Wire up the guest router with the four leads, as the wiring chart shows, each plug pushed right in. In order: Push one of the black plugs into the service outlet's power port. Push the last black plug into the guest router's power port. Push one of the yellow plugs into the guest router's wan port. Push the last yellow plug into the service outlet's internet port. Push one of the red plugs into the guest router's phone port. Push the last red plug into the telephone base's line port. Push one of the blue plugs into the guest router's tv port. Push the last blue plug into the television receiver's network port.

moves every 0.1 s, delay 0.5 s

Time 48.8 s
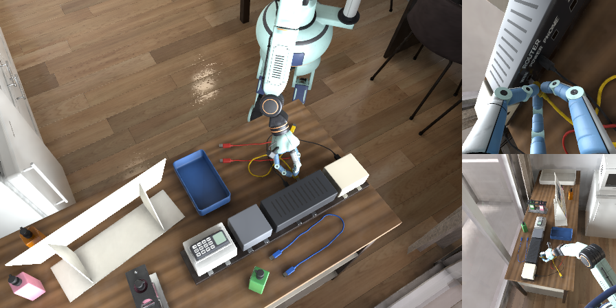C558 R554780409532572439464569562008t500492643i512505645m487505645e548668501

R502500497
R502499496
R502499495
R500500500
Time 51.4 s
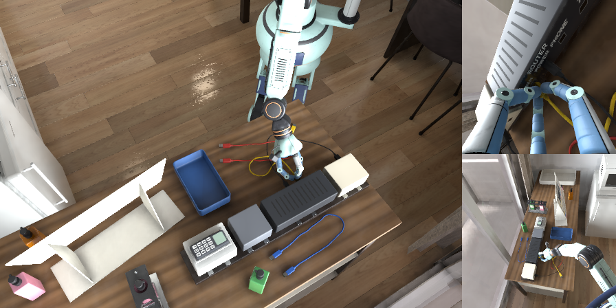C558 R556780406532572438464569562004t500496641i511505644m488505644e549670500

R501500499t500501500i487495493m513495493
R498499503t500501500i498499499m502499499
R497498506t500499500i501501500m499501500
R495495509t500500499i500501500m500501500
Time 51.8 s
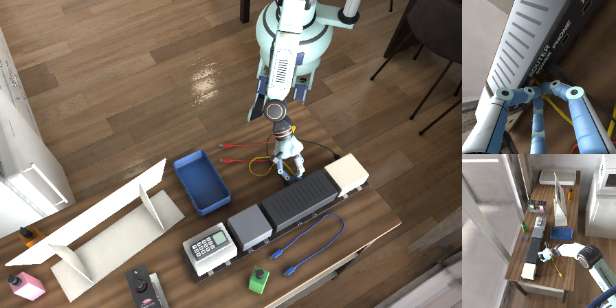C558 R556780404532572439464569562004t500496640i512505644m488506644e549671499

R493487512t500497500i501502500m499502500
R494481514501498501500t500495500i503502500m497503500
R497483517503490506500t500482504i511507501m489507501
R499489519505482511500t500481504i511507501m490507501
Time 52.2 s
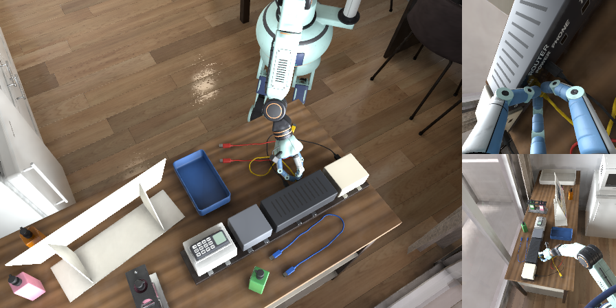C558 R556780406532572438464569562006t500495641i513505645m486505645e549670500

R501495519506476515500t500484504i509506501m492506501
R502499518507473517500t500491502i505504501
R503501518508471517500m498502501
R504501519508471515500t500498501
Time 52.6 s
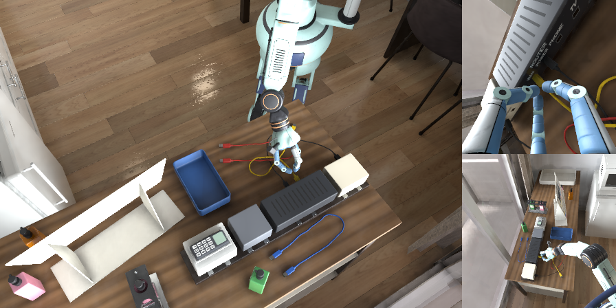C558 R553774411533573440461568562012t500491641i515507645m484508645e548665503

R503502519508470512500t500499501
R503502518508469509500
R504502519509469508500
R504502519509469507500
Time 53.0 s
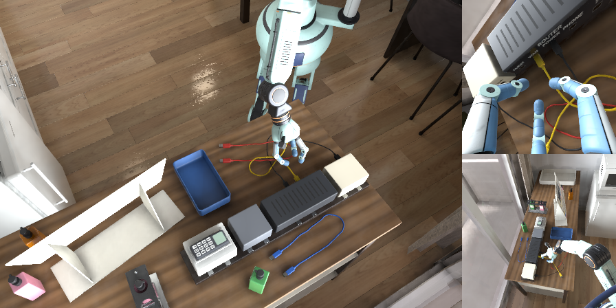C558 R554773421532587462423547543042t500471646i526514646m475514646e550660507

R504502519509469504500
R504502519509468501500
R504503518510468499500
R504503518510468498500
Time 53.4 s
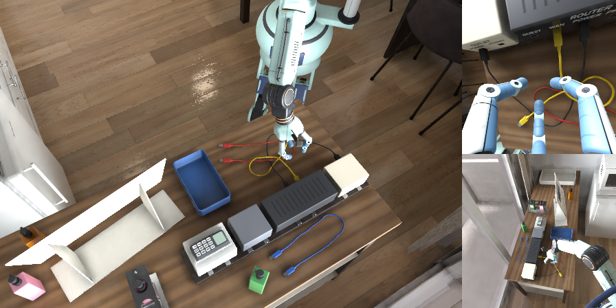C558 R556774430529595487405530506043t500470647i526515646m474515647e552661505

R504503519510469497500
R504502519511469495500
R504503518511471492500
R504503518511472489500
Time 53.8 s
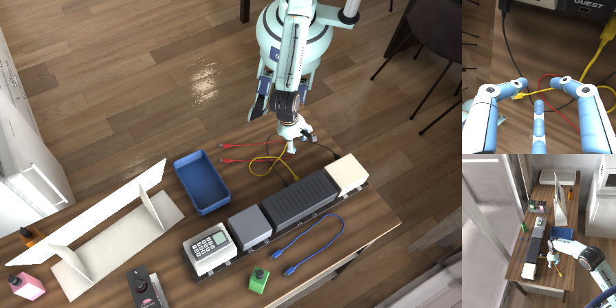C558 R557775440526596514411529464044t500470647i526515646m474515647e553666501

R504504518512472487500
R504505518512472487500
R503509516509479490500
R503513514507486494500
